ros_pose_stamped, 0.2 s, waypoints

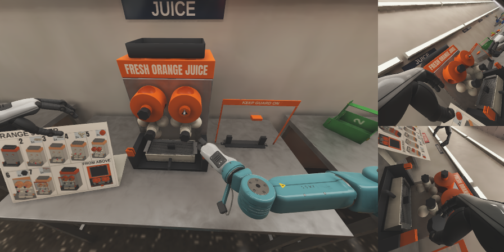R 482 -52 213, 75 0 -66, 47 70 54, 37, tips 15 20 124, 24 72 125, 6 73 126. L 462 409 344, 45 -35 -82, -65 50 -57, 54, tips 15 -13 125, 23 -81 125, 6 -81 126. Base. Head 3 39. Camera 166 4 593, 77 4 -63, 5 -100 0
right_pose: {position: {x: 0.4816, y: -0.0522, z: 0.2135}, orientation: {x: 0.355, y: 0.838, z: 0.163, w: 0.380}}
right_gripper: {position: 0.0374}
right_thumb: {thumb_x: 0.0147, thumb_y: 0.0201, thumb_z: 0.1243}
right_index: {index_x: 0.0237, index_y: 0.0722, index_z: 0.1254}
right_middle: {middle_x: 0.0062, middle_y: 0.0728, middle_z: 0.1256}
left_pose: {position: {x: 0.4621, y: 0.4094, z: 0.3436}, orientation: {x: -0.420, y: 0.857, z: -0.268, w: 0.134}}
left_gripper: {position: 0.0535}
left_thumb: {thumb_x: 0.0153, thumb_y: -0.0127, thumb_z: 0.1246}
left_index: {index_x: 0.0235, index_y: -0.0812, index_z: 0.1250}
left_middle: {middle_x: 0.0061, middle_y: -0.0814, middle_z: 0.1255}
base: {forward: 0.0000, left: 0.0000, turn_left: 0.000}
head: {pan: 0.048, tilt: 0.687}

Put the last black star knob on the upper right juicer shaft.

right_pose: {position: {x: 0.4836, y: -0.0289, z: 0.2394}, orientation: {x: 0.331, y: 0.811, z: 0.187, w: 0.445}}
right_gripper: {position: 0.0218}
right_thumb: {thumb_x: 0.0157, thumb_y: 0.0362, thumb_z: 0.1212}
right_index: {index_x: 0.0228, index_y: 0.0650, index_z: 0.1242}
right_middle: {middle_x: 0.0060, middle_y: 0.0646, middle_z: 0.1235}
left_pose: {position: {x: 0.4617, y: 0.4094, z: 0.3436}, orientation: {x: -0.420, y: 0.857, z: -0.268, w: 0.134}}
left_gripper: {position: 0.0538}
left_thumb: {thumb_x: 0.0150, thumb_y: -0.0122, thumb_z: 0.1242}
left_index: {index_x: 0.0234, index_y: -0.0812, index_z: 0.1255}
base: {forward: 0.0000, left: -0.0001, turn_left: 0.000}
head: {pan: 0.046, tilt: 0.687}
